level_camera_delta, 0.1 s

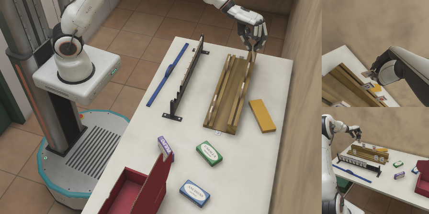R 374 947 1159, 19 90 -40, 93 -29 -22, 2, tips 21 54 176, 34 77 178, 8 77 178, -14 58 85, -30 57 76. Base. Camera 1118, -2 75 66, 100 2 0

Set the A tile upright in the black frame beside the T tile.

R493485496496496489498t501513496i498494498m500493497r500501496l500501497 B500500500
